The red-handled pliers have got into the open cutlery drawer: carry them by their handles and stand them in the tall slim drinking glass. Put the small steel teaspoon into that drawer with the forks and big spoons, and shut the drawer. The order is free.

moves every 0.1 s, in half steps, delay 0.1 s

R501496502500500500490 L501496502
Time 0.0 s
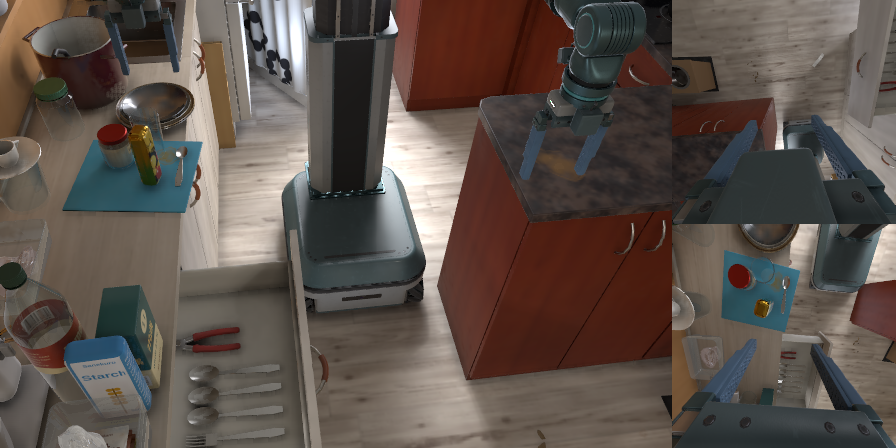C548 R416657486500600500599500513080e428594508 L588657418500600500401500487080e584594443

R493496492503494507500
R479494478506482521500
R468488461509470535500
R461478444514460546500
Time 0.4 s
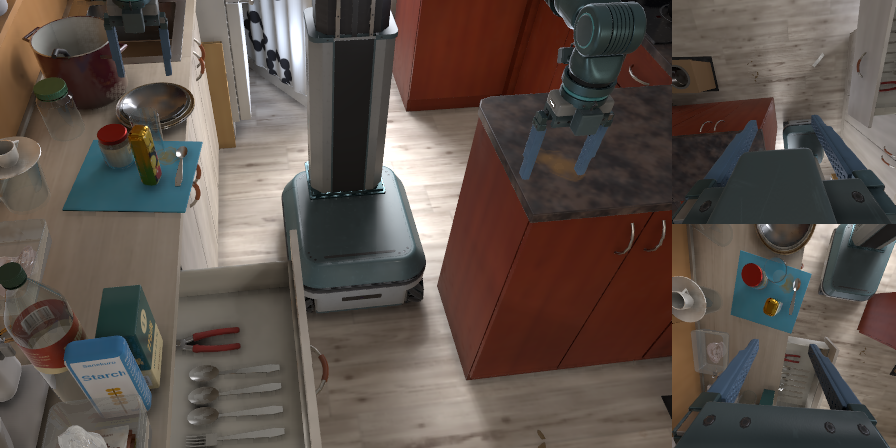C548 R412657481485599504596513526070e432594501 L588657418500600500401500487080e584594443

R465466426518452551500
R475454413520448552500
R492446402523444549500
R511446395525442542500
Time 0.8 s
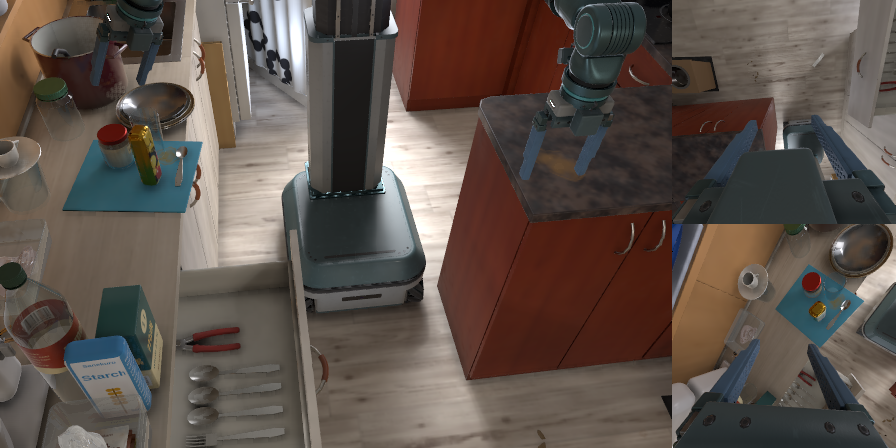C548 R407648462447585504567538564070e446594483 L588657418500600500401500487080e584594443

R529454392528444532500
R545464395530444523500
R561480397530446512500
R572498403532448500500
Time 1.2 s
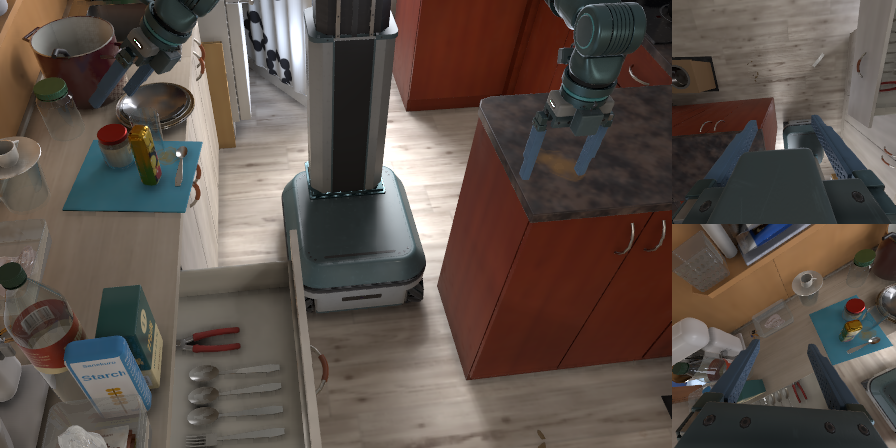C548 R416641437433574496526529592070e461594465 L588657418500600500401500487080e584594443

R579514411533450491500
R585526420531452481500
R577530433527460476500
R563526452520468479500
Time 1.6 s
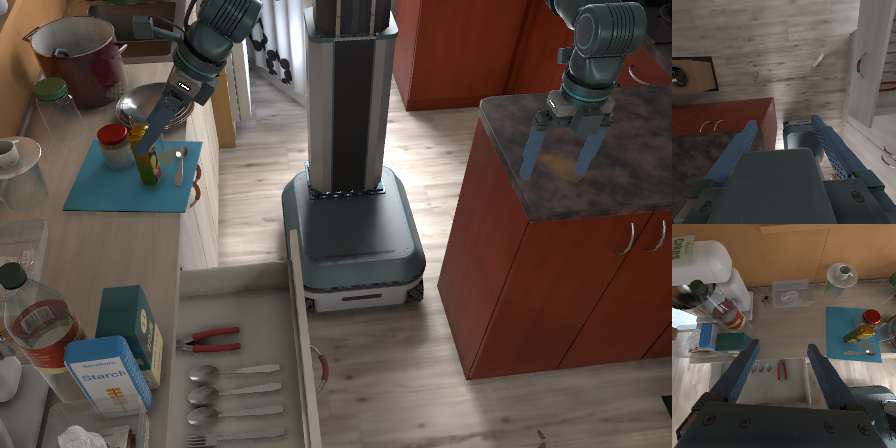C548 R434646419444582492493504600070e470594449 L588657418500600500401500487080e584594443

R542516471511480485500
R518504491503492492500
R504498500
hold
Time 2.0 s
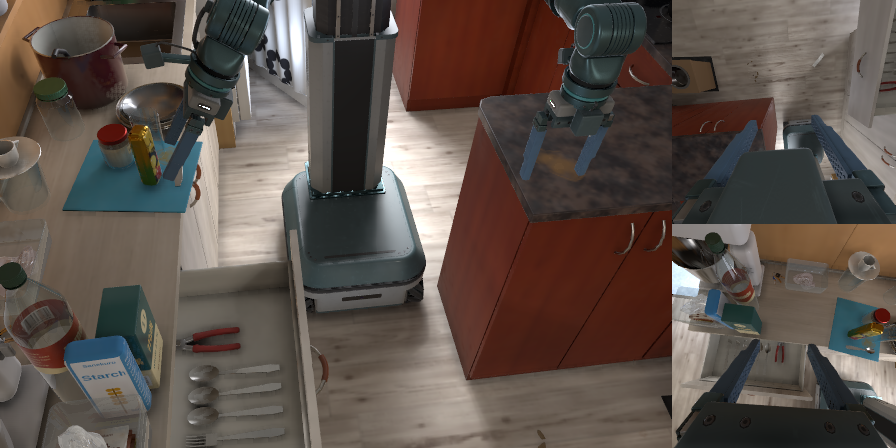C548 R440649415450586492483500599070e471594445 L588657418500600500401500487080e584594443

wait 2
R499496503
R499500503 L501500502
R499506503 L501506502
R501514502e499516498 L501512502e500516500
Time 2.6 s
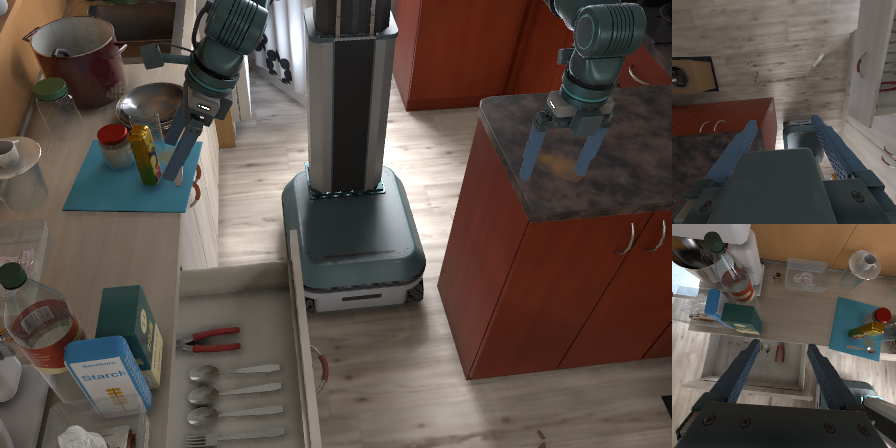C548 R439650415451587492484500599070e471595445 L588658418500600500401500487080e584595443

R501520502e501524497 L499520503e500524500
R501526502e501530497 L500526504e500530500
R501532502e501536497 L501532502e500536500
R501536502e499540498 L501536502e501540497
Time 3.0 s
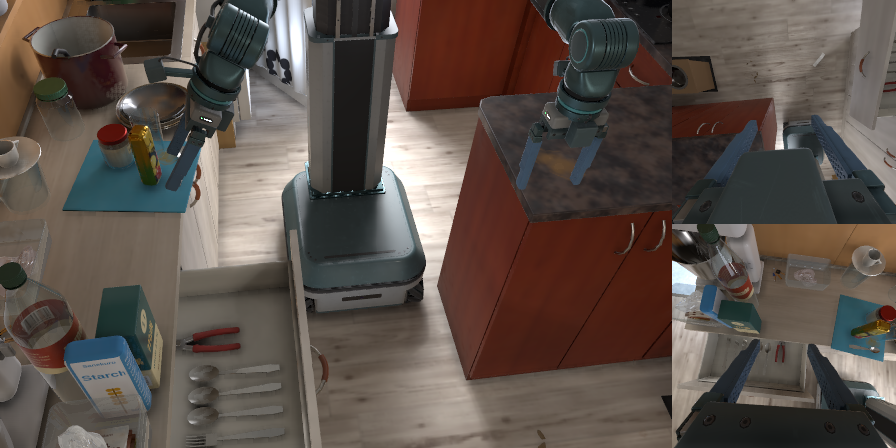C548 R439656415451587492484500599070e471602445 L588665418500600500401500487080e584602443

R501542502e497542497 L501542502e500542500
R499548503e495542498 L501548502e500542500
R499552503e492542497 L501552502e500542500
R501550504e497542497 L499552503e500542500
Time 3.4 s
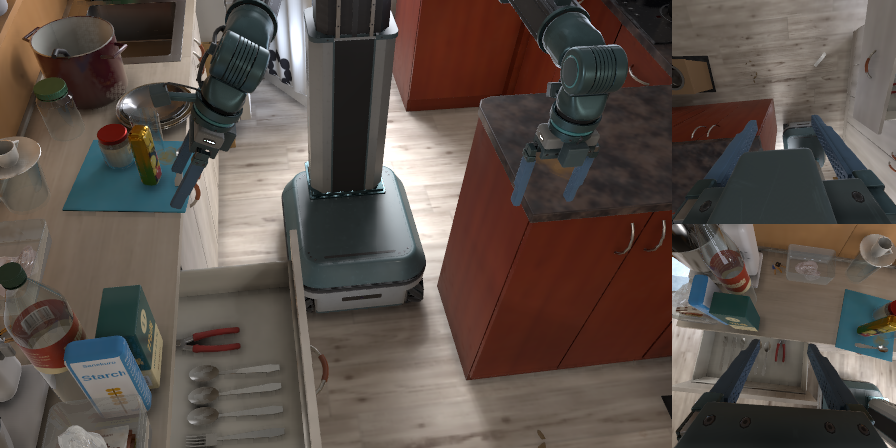C548 R439667415452587492483500599070e470612445 L588675418500600500401500487080e584612443

R501548504e499542498 L499552503e500542500
R501548502e499542498 L501552502e500542500
R501548502e499542496 L501552502e500542500
R501546502e499542498 L501550502e500542500
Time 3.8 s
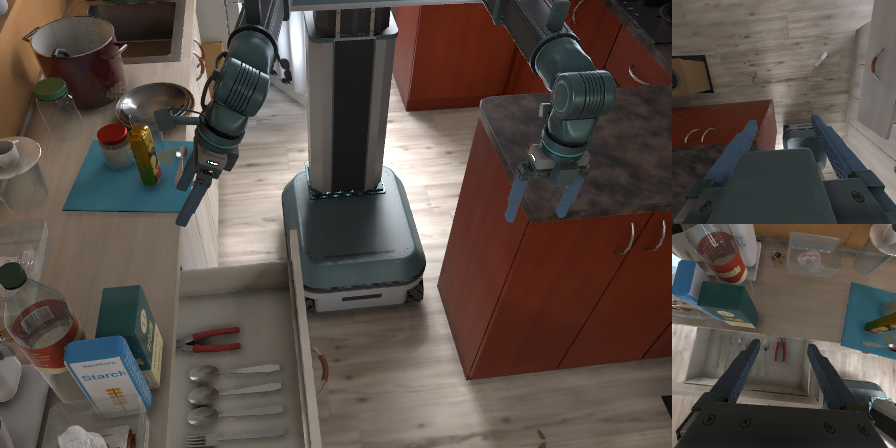C548 R439677415452588492484500599070e470622445 L588685418500600500401500487080e584622443

R501548502e499542498 L499554503e500542500
R501548502e497542497 L499554503e500542500
R499548503e497542497 L501554502e500542500
R499546503e499544498 L501550502e502544499
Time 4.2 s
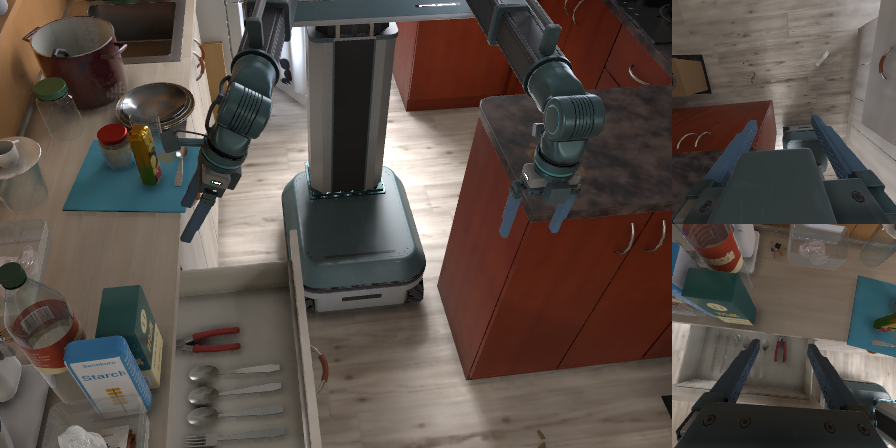C548 R439687415452588492484500599070e470632445 L588695418500600500401500487080e584632443

R501546502e501542497 L501550502e502542499
R501548502e499542498 L501552502e500542500
R501548502e499542498 L501552502e500542500
R501550502e499544498 L501554502e500544500
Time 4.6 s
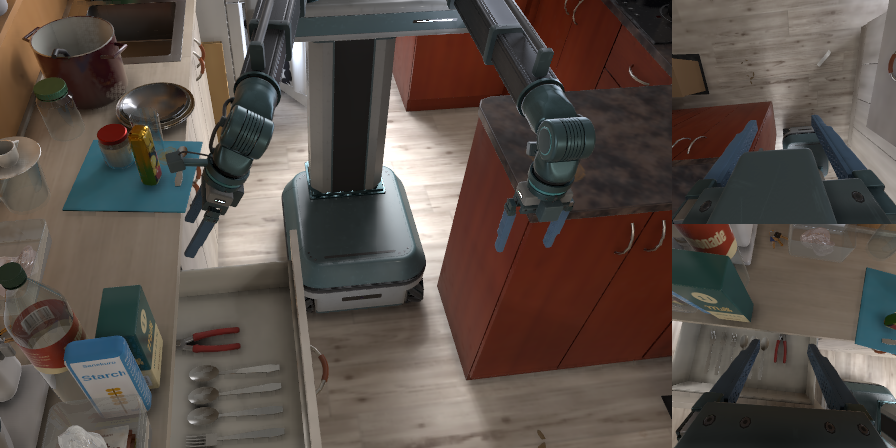C548 R439697415452588492484500599070e470642445 L588705418500600500401500487080e584642443

R501546502e501542497 L501550502e500542500
R501546502e499542498 L499552503e500542500
R501546502e499542498 L499552503e500542500
R501548502e499544498 L501552502e500544500
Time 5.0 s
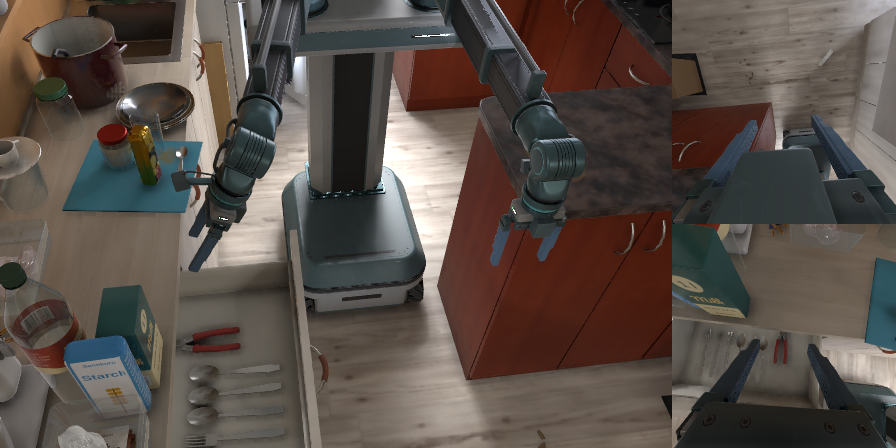C548 R439707415452587492484500599070e470652445 L588715418500600500401500487080e584652443

R501548502e499542498 L501552502e502542499
R501548502e499542498 L501552502e500542500
R499548503e499542498 L501552502e500542500
R499550503e497542499 L501554502e500542500
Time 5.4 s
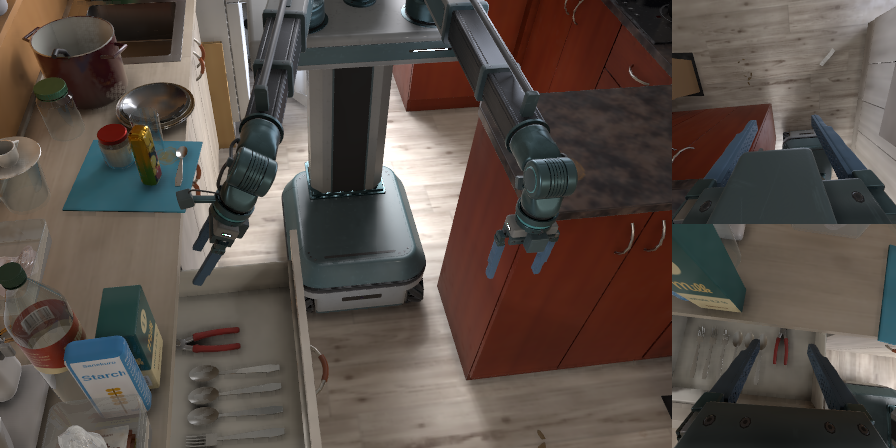C548 R439717415452587492484500599070e470662445 L588725418500600500401500487080e584662443

R501548502e499542498 L499552503e500542500
R501548502e499542498 L499552503e500542500
R501548502e499542498 L501552502e499542498
R501546502e499542498 L501552502e501542497
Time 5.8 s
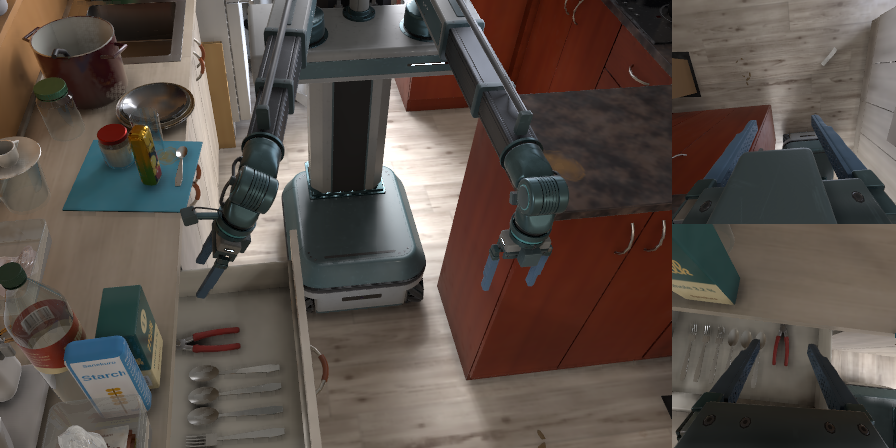C548 R439727415452588492484500599070e470672445 L588735418500600500401500487080e584672443

R501548502e499542498 L501552502e501542497
R501548502e499542498 L501552502e499542498
R501548502e499542498 L501552502e499542498
R501548502e499542498 L500552500e499542498
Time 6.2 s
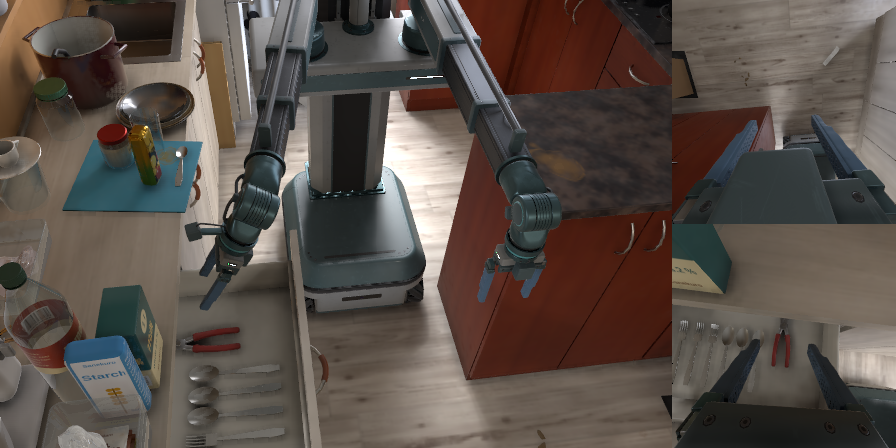C548 R440737415452588492484500599070e470682445 L588745419500600500401500487080e584682443

R501544502e499542498 L500550500e499542498
R500540500e504542499 L499544503e500542500
R501534502e506542500 L499538503e500542500
R501524502e504532499 L501528502e500532500
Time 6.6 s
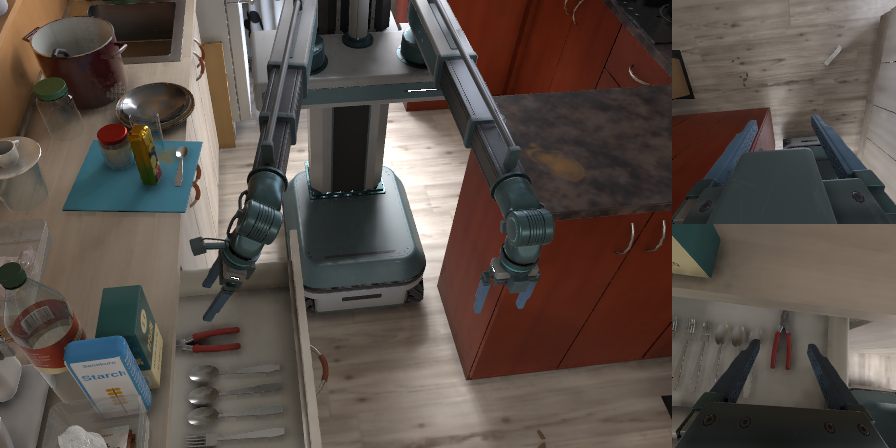C548 R440746415451587492484500599070e471692445 L588755419500600500401500487080e584692443

R499514503e499518498 L501514502e502518499
R499506503e499510498 L501506502e500510500
hold
hold
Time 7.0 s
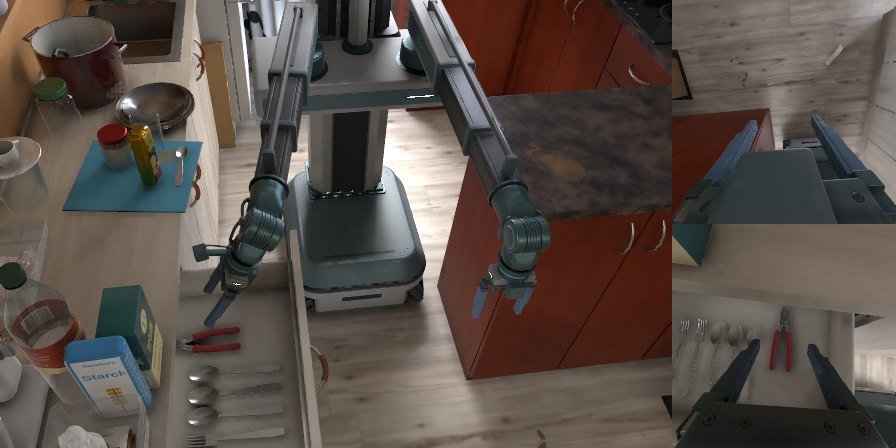C548 R439749415451587492484500599070e471694445 L588757418500600500401500487080e584694443

R500496500
hold
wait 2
R501502502e500506500 L501502502e500506500
R501514502e500518500 L501514502e500518500
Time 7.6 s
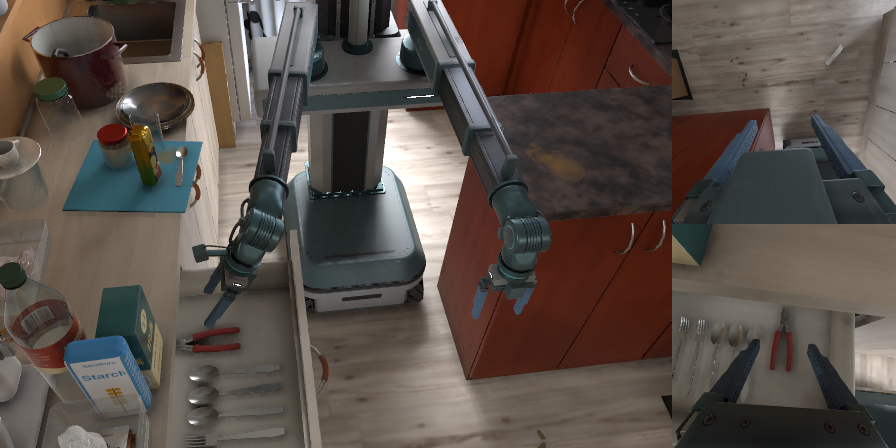C548 R439749415451587492484500599070e471695445 L588757419500600500401500487080e584695443

R501528502e500532500 L500528500e499532498
R501540502e497540499 L500540500e499540498
R501550502e493544498 L499550503e500544500
R499552503e492542497 L499552503e500542500
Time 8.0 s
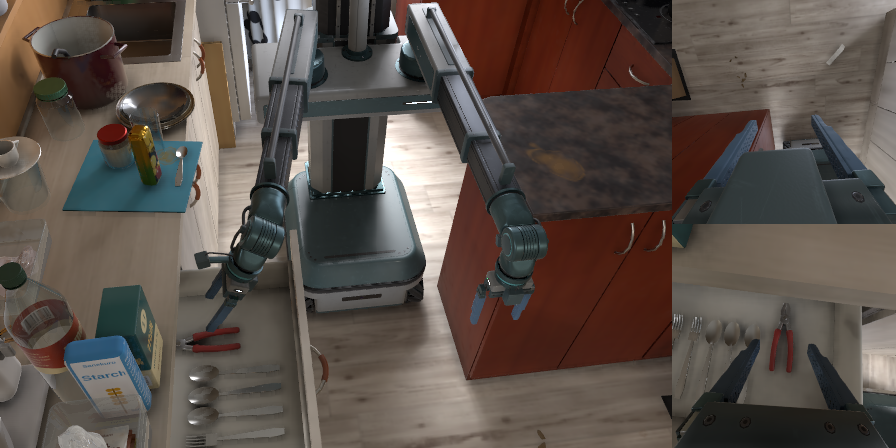C548 R440757415451587492483500599070e470703445 L588765418500600500401500487080e584703443

R499550503e495542498 L501552502e500542500
R501550502e499542496 L501554502e501542497
R500548500e499542496 L501554502e500542500
R500548500e499542498 L500552500e499542498
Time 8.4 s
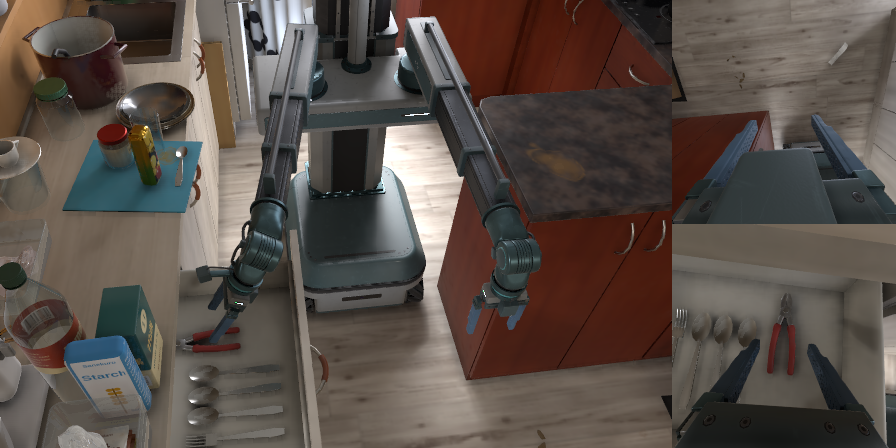C548 R439767415452588492483500599070e470713445 L588775419500600500401500487080e584713443

R501548502e499542498 L500552500e499542498
R501546502e500542500 L501552502e500542500
R501542502e502542499 L501548502e500542500
R501534502e508542499 L501538502e500542500
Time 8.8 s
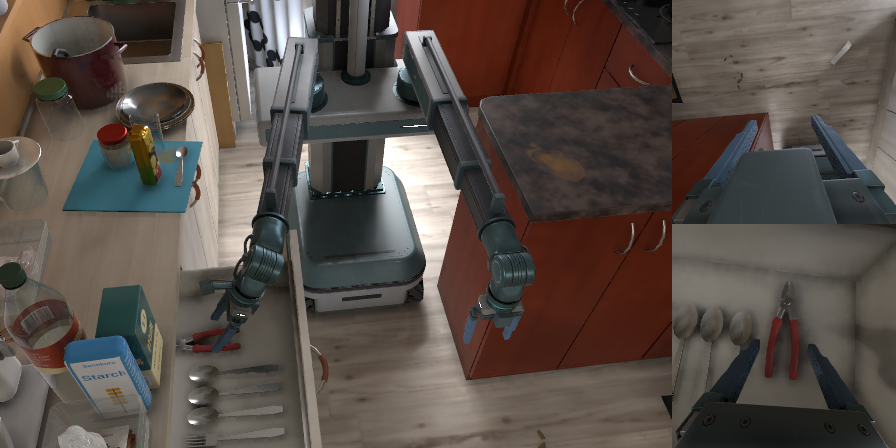C548 R439777415452587492484500599070e470723445 L588785419500600500401500487080e584723443

R501520502e506528500 L500524500e500528500
hold
L499494503
hold
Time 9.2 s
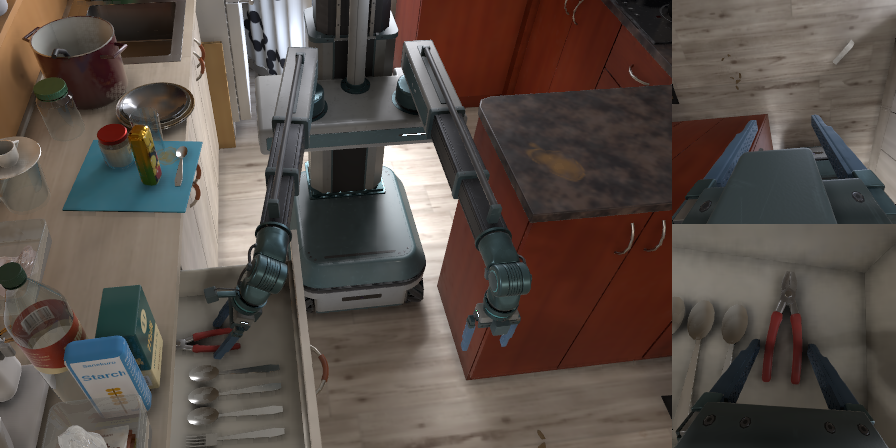C548 R439781415451586492484500599070e471727445 L588790418500600500401500487080e584727443

hold
R500496500
R500496500500500500460
R501496502500500500460
R501496502500500500460
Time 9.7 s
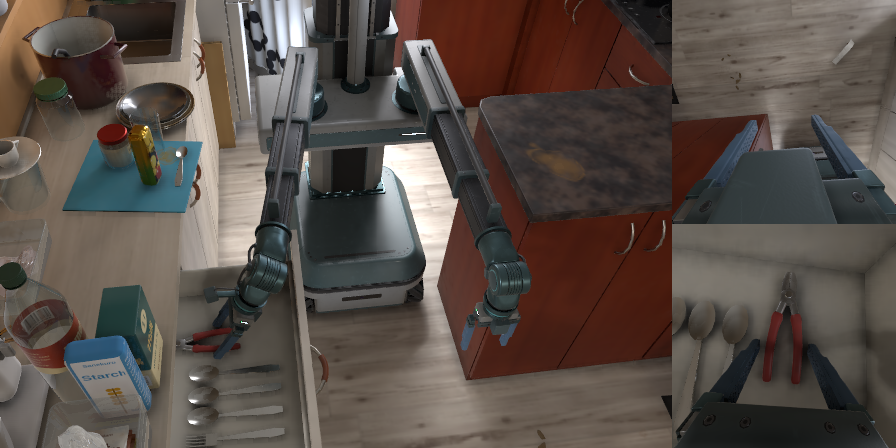C548 R439781415451587492484500599070e471727445 L588790419500600500401500487080e584727443

R501496502500500500460
R500496500500500500490
R500496500500500500490
R500496500500500500490
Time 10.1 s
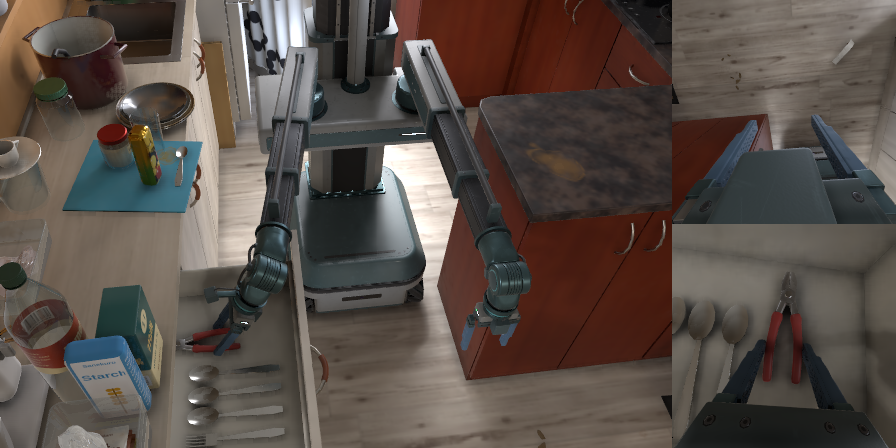C548 R440781415450587492484500599054e471727445 L588790419500600500401500487080e584727443

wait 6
R499488503e499492503 L500488500e500492500
R499474503e499478503 L500474500e500478500
R501458502e501464502 L501458502e500464500
R501444502e507458502 L501446502e500458500
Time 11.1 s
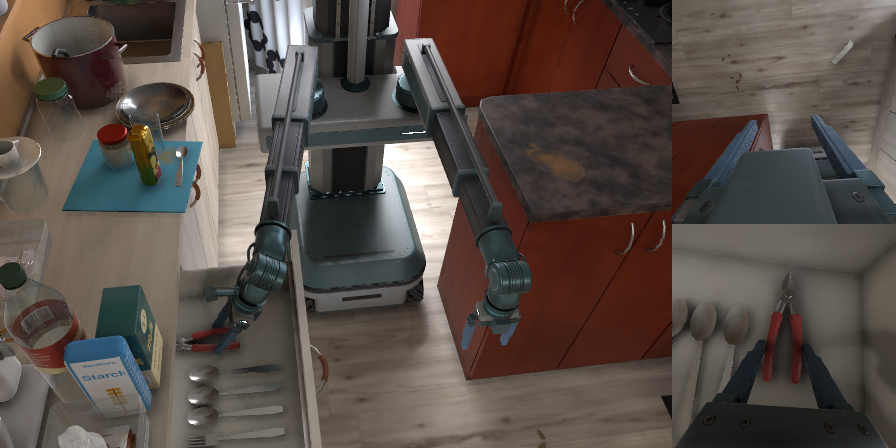C548 R439778415451587492484500599054e471722445 L588786418500600500401500487080e584722443

R501436502e510456503 L501438502e500456500
R501438502e507456502 L501438502e500456500
R501444502e503458501 L501440502e500458500
R501444502e500458500 L501440502e500458500
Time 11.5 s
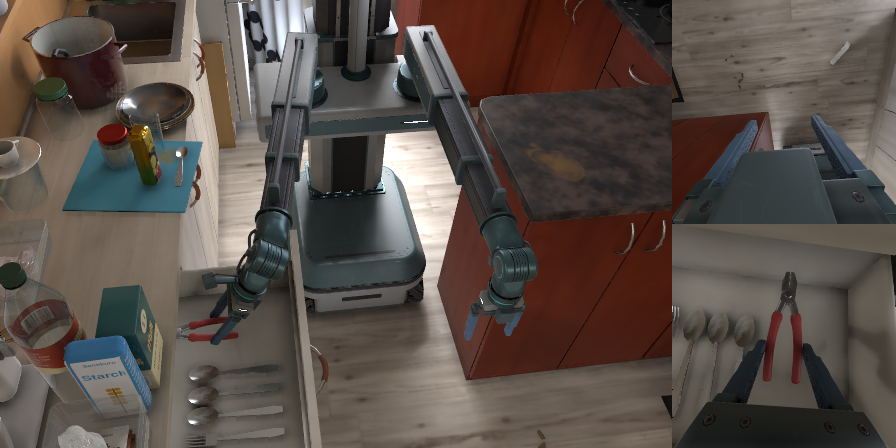C548 R440767415449586492484500599054e472712445 L588776418500600500401500487080e584712443

R501444502e500458500 L501440502e500458500
R501448502e500458500 L500444500e499458498
R501458502e493458498 L500454500e499458498
R498474501e495476498 L499472503e500476500
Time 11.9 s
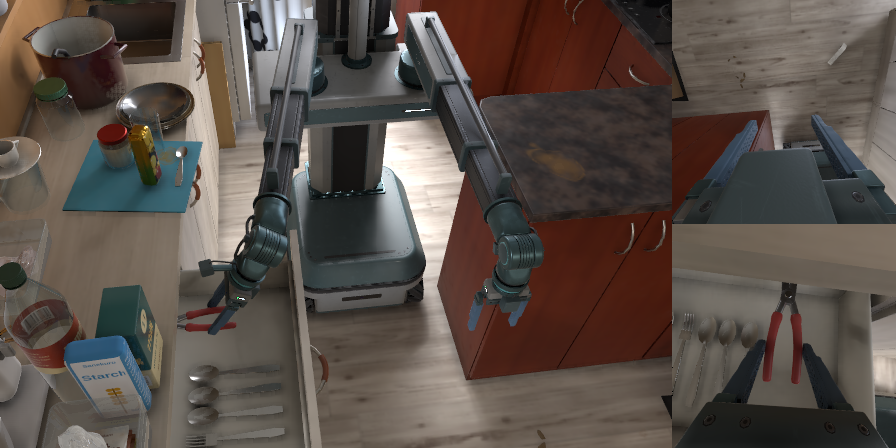C548 R440758415450586492484500599054e471702445 L588766418500600500401500487080e584702443

hold
hold
hold
hold
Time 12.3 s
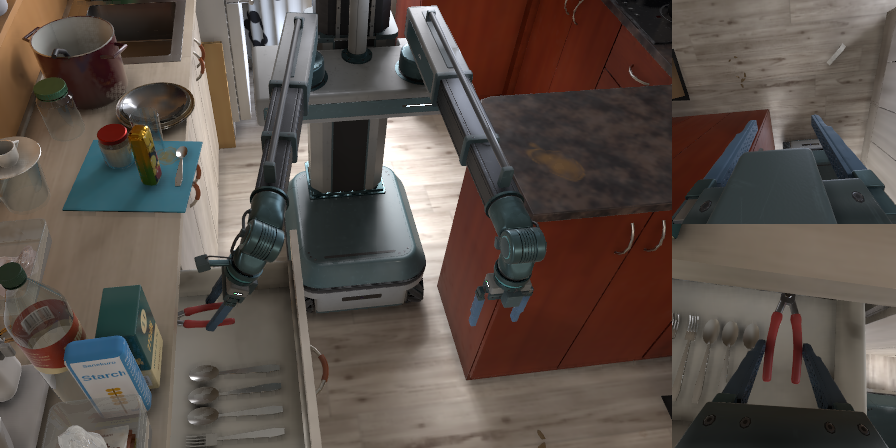C548 R439756415451587492484500599054e471702445 L588765419500600500401500487080e584702443

R525494503498492501500
R552494506498484501500
R573494510500476500500
R583496510500472500500
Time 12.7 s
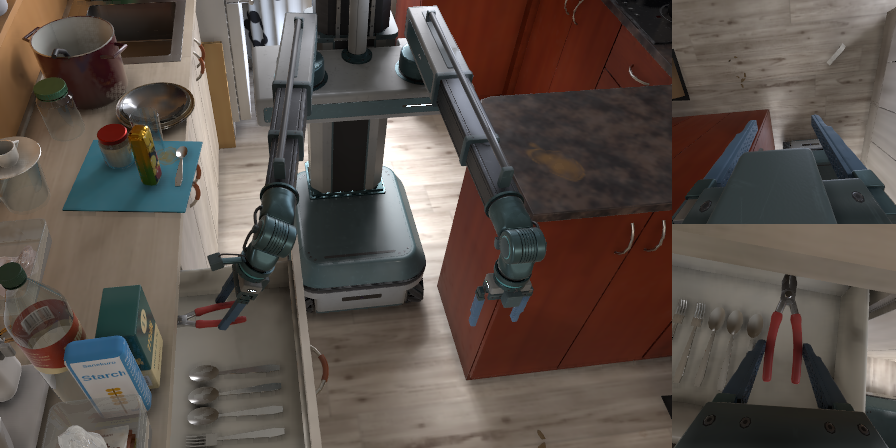C548 R449756416452587486472500596054e479702450 L588765419500600500401500487080e584702443

R577494511500474500500
R559494509500480500500
R531496507500490500500
R510496503
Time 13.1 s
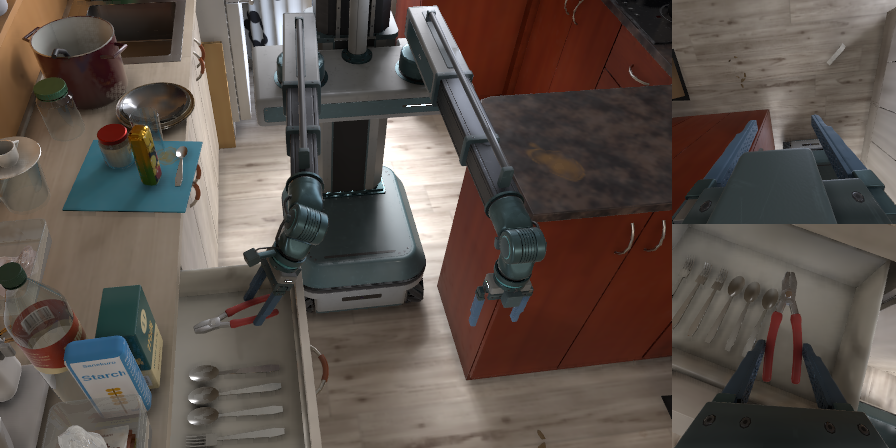C548 R462756418454586479459500591054e488701456 L588765419500600500401500487080e584701443

hold
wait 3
R499494503
R500494504
hold
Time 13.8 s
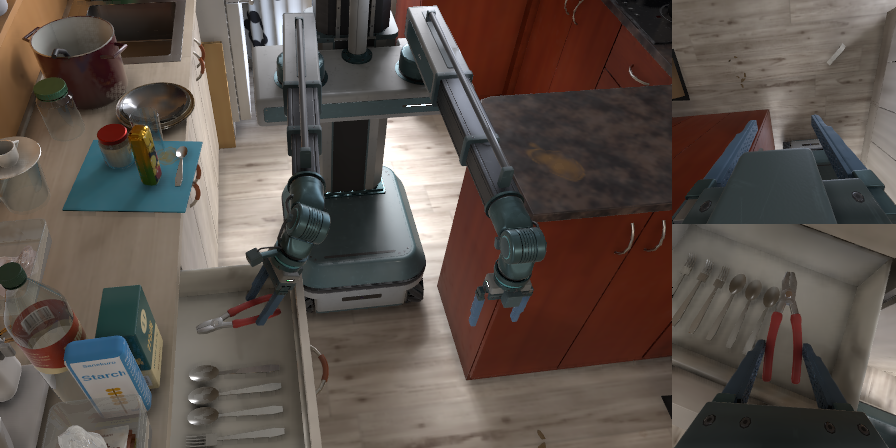C548 R462756418454586479459500591054e488701456 L588765419500600500401500487080e584701443

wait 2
R501492502 L500494500
R501486502 L500488500
R501478502e500482500 L501478502e500482500
R499468503e500472500 L501468502e500472500
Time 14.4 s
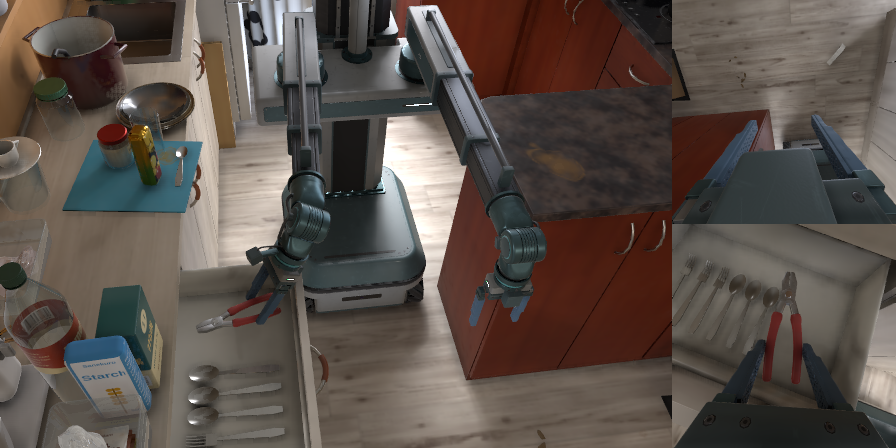C548 R462755418454586479459500591054e488700456 L588763418500600500401500487080e584700443

R498458501e500464500 L501460502e500464500
R500450500e503460501 L501452502e500460500
R501442502e505456502 L499444503e500456500
R501438502e508458503 L499440503e500458500
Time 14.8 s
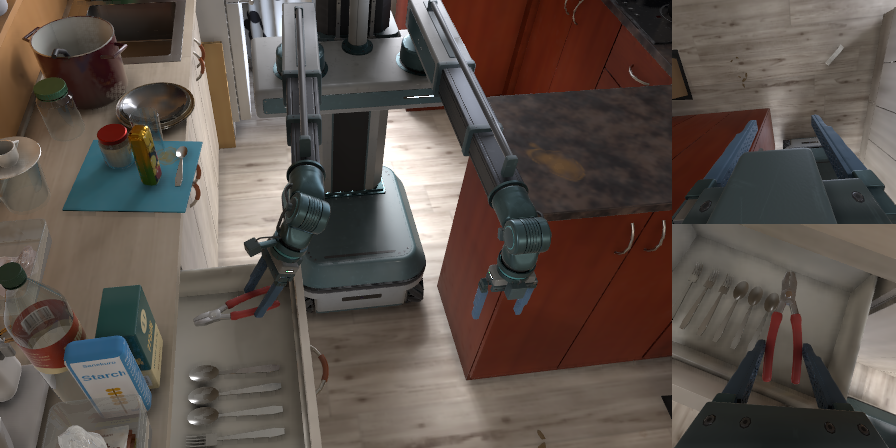C548 R462746418454586479459500591054e489691456 L588755418500600500401500487080e584691443

R501440502e505458502 L501440502e500458500
R499444503e501458502 L501442502e501458497
R499442503e501458502 L501438502e499458498
R501444502e502458499 L498440501e499458498
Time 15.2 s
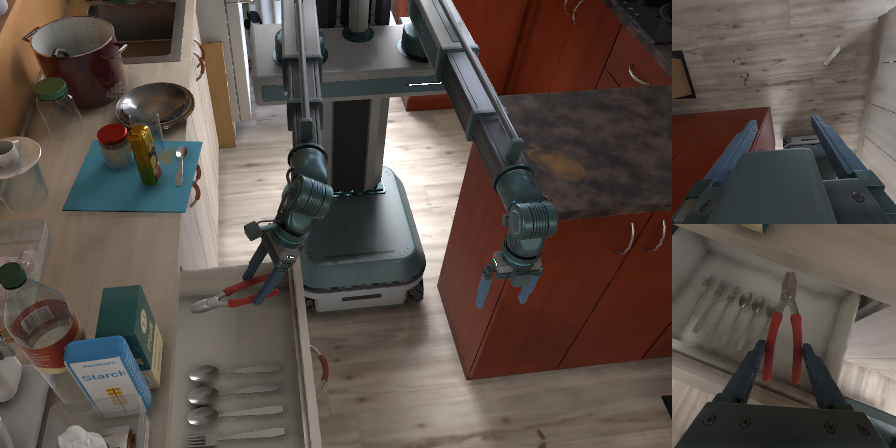C548 R462736418453585479459500591054e489681456 L588745419500600500401500487080e584681443

R501444502e502456499 L500440500e499456498
R499444503e500458500 L501440502e500458500
R498444501e500458500 L501440502e500458500
R500444500e502458499 L501440502e500458500
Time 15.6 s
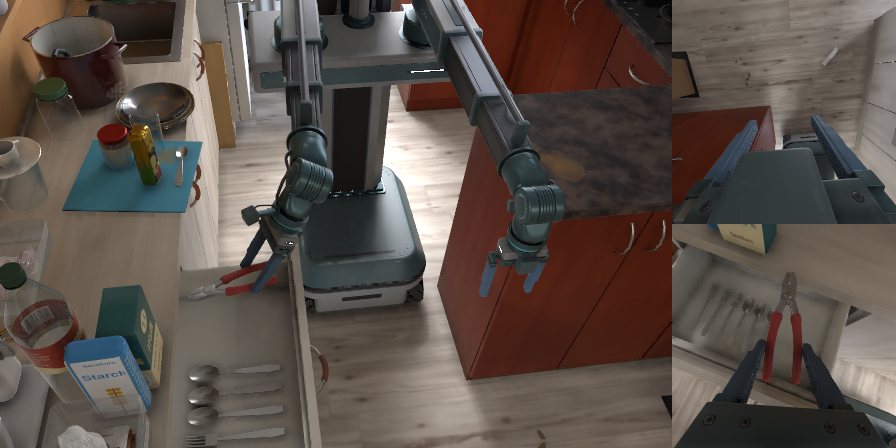C548 R462726418453586479459500591054e489671456 L588735418500600500401500487080e584671443

R501442502e503458501 L501438502e500458500
R501442502e503458503 L499438503e500458500
R501444502e501458502 L499440503e500458500
R501444502e501458502 L501440502e499458498
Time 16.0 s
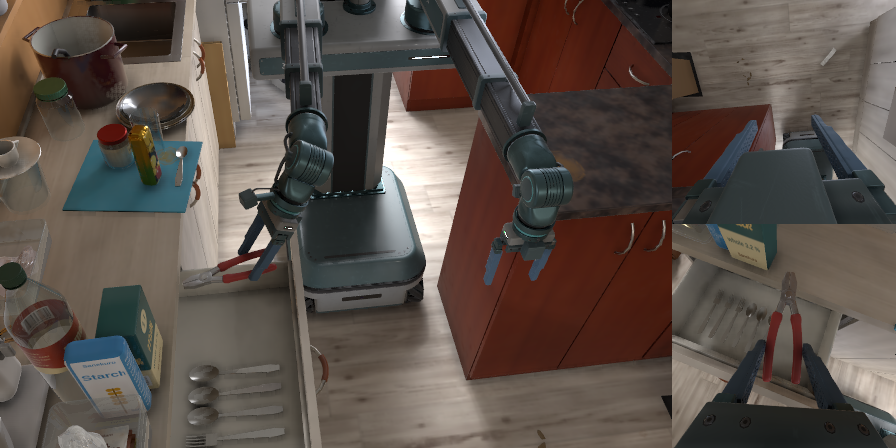C548 R462716418453585479459500591054e489661456 L588725418500600500401500487080e584661443

R499444503e501458502 L501440502e501458497
R499444503e501458502 L501440502e499458498
R501444502e503458501 L499440503e499458498
R501442502e503458501 L499440503e499458498
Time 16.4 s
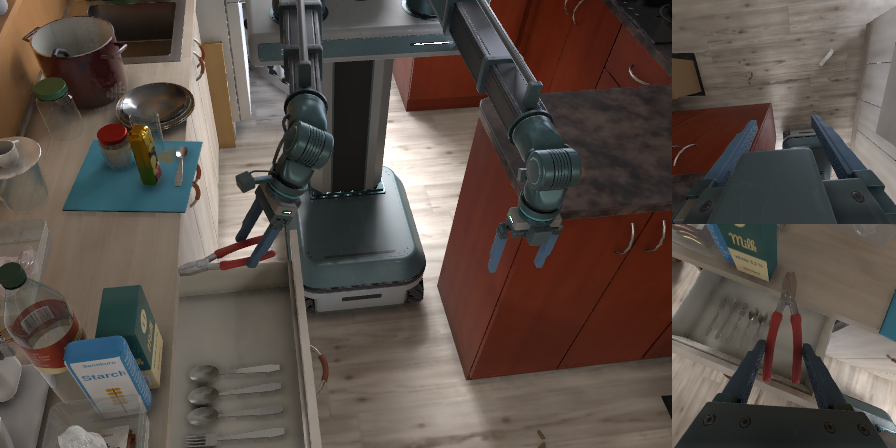C548 R462706418453586479459500591054e489651456 L588715418500600500401500487080e584651443

R501444502e503458501 L501440502e499458498
R499448503e498458501 L501444502e501458497
R499456503e495458498 L501452502e501458497
R501468502e497470497 L501464502e499470498
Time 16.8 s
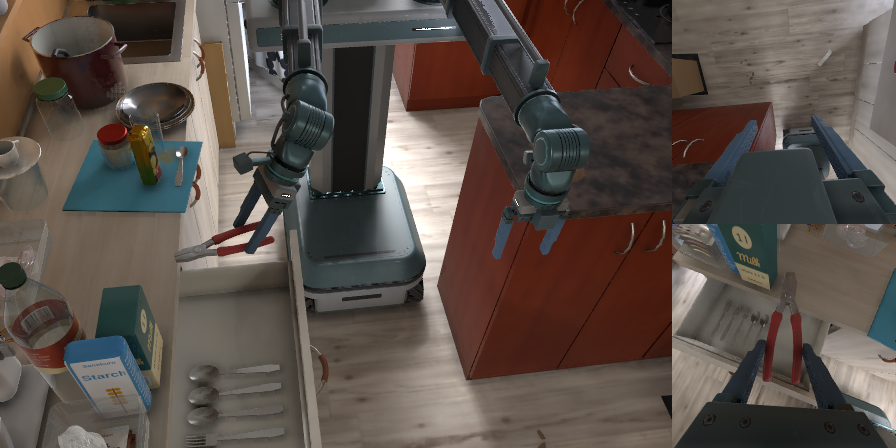C548 R462696418453586479459500591054e488641456 L588705418500600500401500487080e584641443

R501480502e499486498 L501480502e499486498
hold
hold
R483500505490500491500
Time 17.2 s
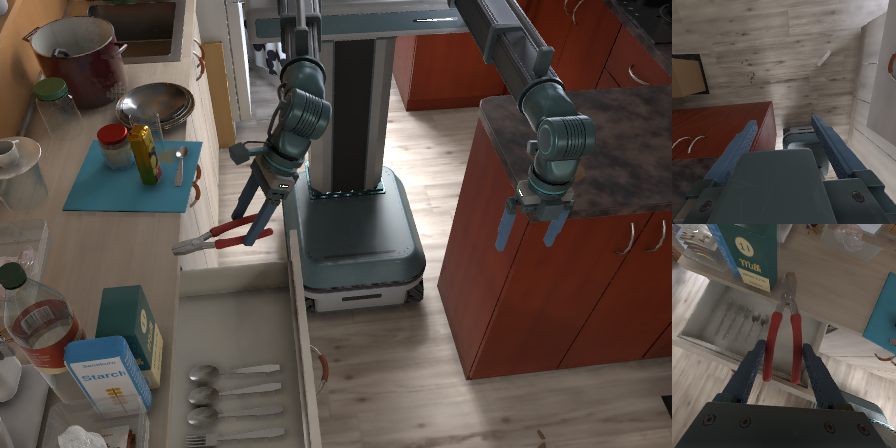C548 R462693418454586479459500591054e488639456 L588702418500600500401500487080e584639443

R462504506479502478500
R446502510469504469500
R440494512462506463500 L499496503
R439484520459510460500
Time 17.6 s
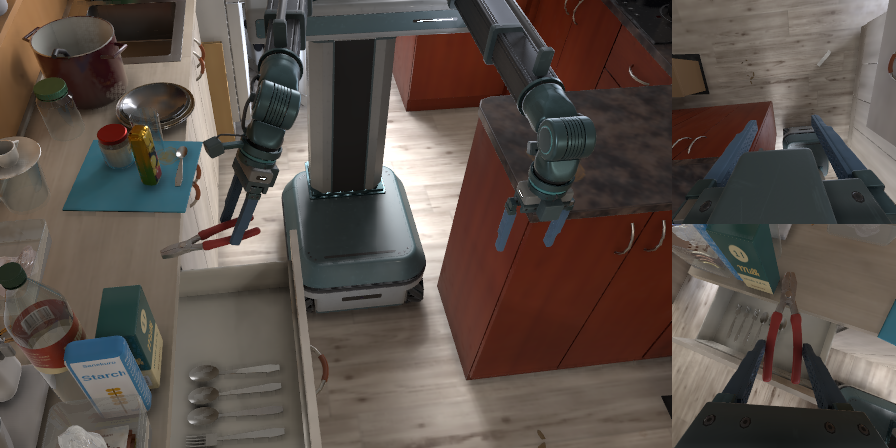C548 R453695419470589464463523590054e469639469 L588702418500600500401500487080e585639443

R439474524460516458500
R438470535462520459500
R438466546468524457500
R443466557474526454500
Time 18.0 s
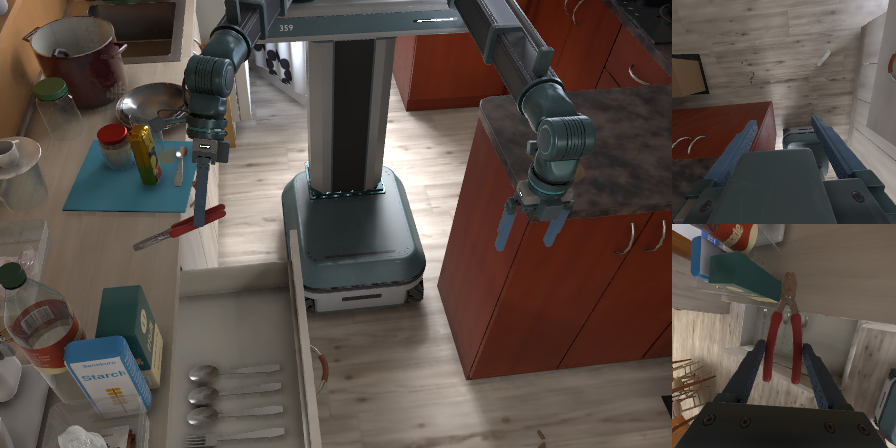C548 R440690425492581442488557581054e448639488 L588702418500600500401500487080e584639443

R447468568480526454500
R456472575486526452500
R465476582491526450500
R476478587495522448500
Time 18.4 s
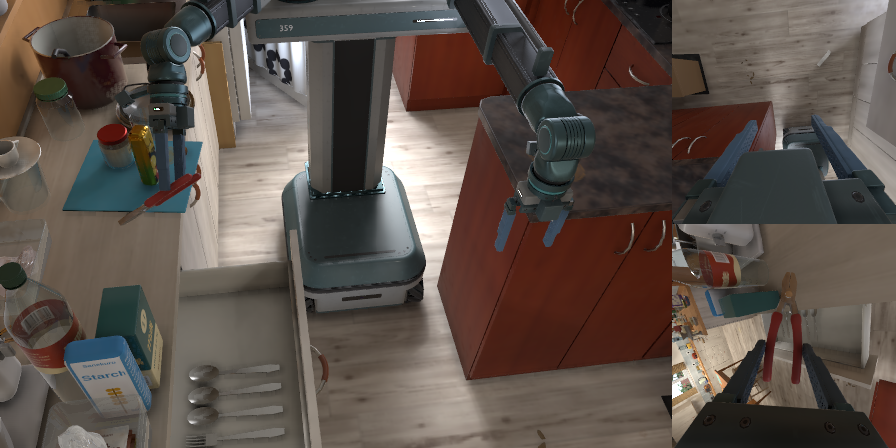C548 R428684440508572431527565571054e433639508 L588702418500600500401500487080e584639443

R484476592499518447500
R491474594501514448500
R496472594503510447500
R498472593505506451500
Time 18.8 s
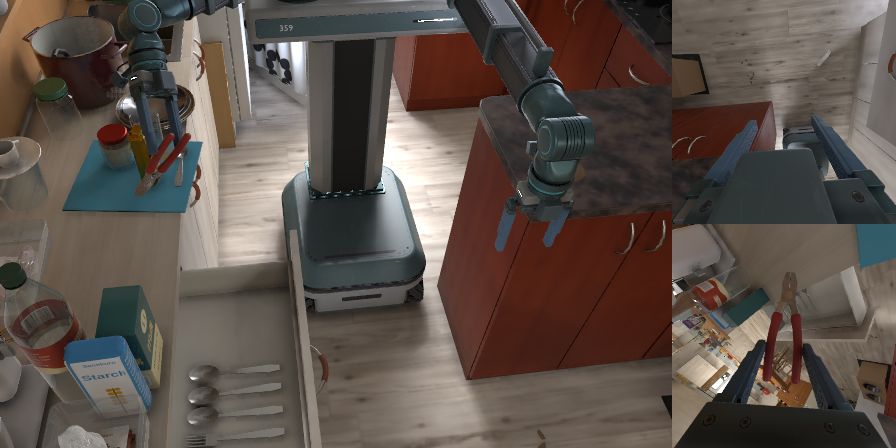C548 R425679460527564428560547565054e422639526 L588702418500600500401500487080e584639443

R497470596506502455500
R494470595506500459500
R487470593507500463500
R478472592507500467500
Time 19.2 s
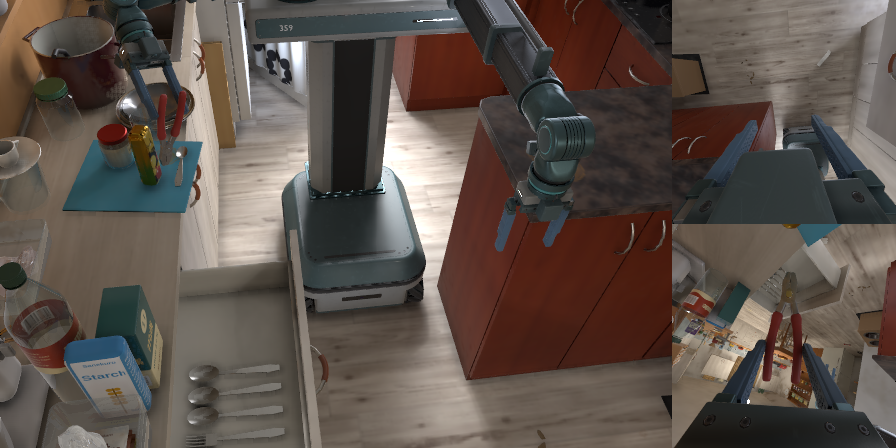C548 R423673480546554430573522564054e412639542 L588702418500600500401500487080e584639443

R468476590507498474500
R455482588507500478500
R441488585507502484500
R429494577505502492500
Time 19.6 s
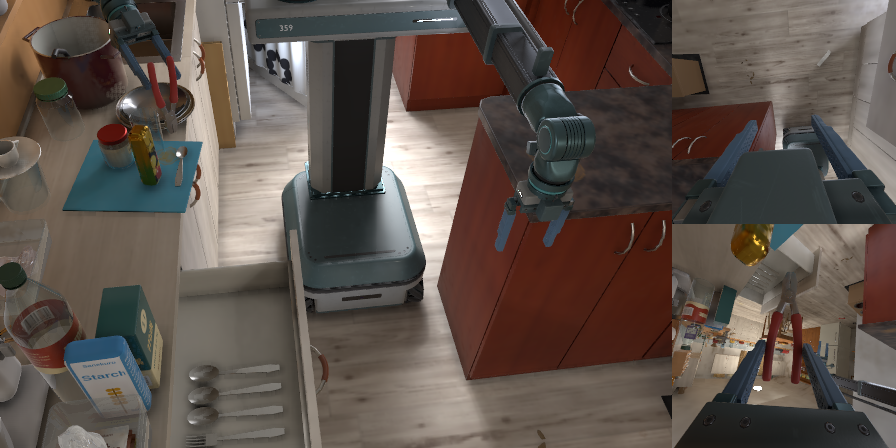C548 R414669500555547431577504564054e400639556 L588702418500600500401500487080e584639443

R425500568505504496500
R435502553504504500500
R449504539503504503500
R463504525
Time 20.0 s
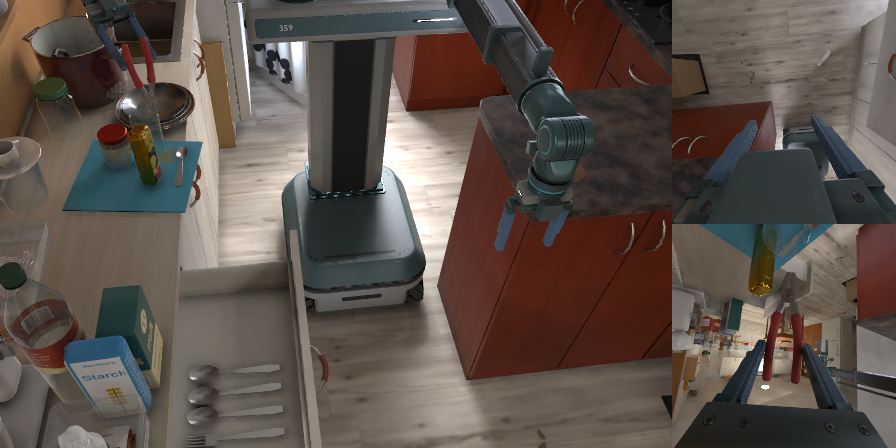C548 R399669513554548431578500562054e388639565 L588702418500600500401500487080e584639443

R474502516501502502500
R487500511501502502500
hold
hold
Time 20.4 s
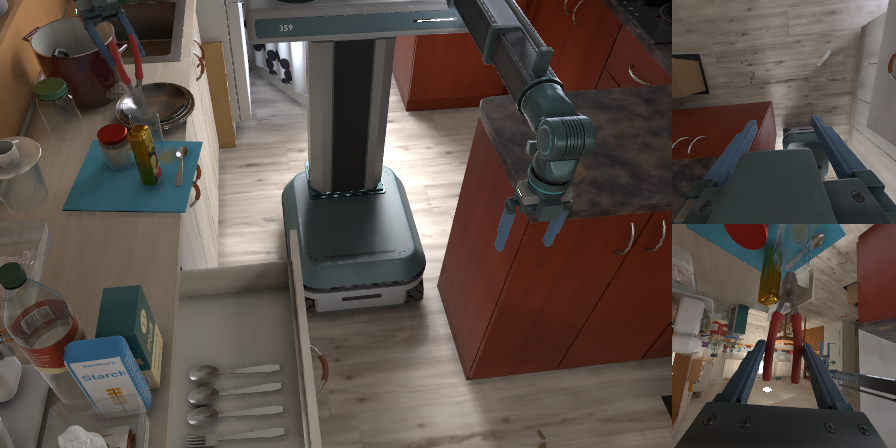C548 R395670516552549430580501561054e386639567 L588702418500600500401500487080e584639443

hold
R501496502
hold
R501500502 L501500502
R501512502e497514499 L501512502e500514500
R501528502e497530499 L501528502e500530500
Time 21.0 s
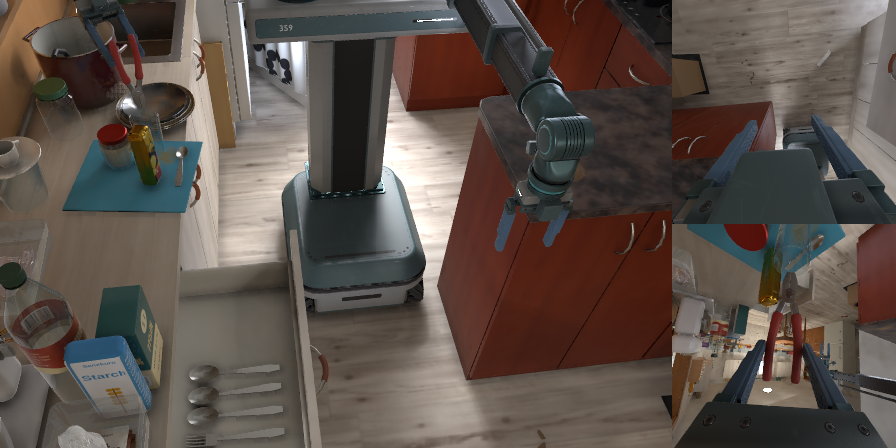C548 R394671516552549431579501561054e386640566 L588702418500600500401500487080e584640443

R501542502e499540498 L501542502e500540500
R501550502e501544497 L501552502e500544500
R501550504499500498500e501544497 L503554501e500544500
R503548503e502542499 L503554501e500542500
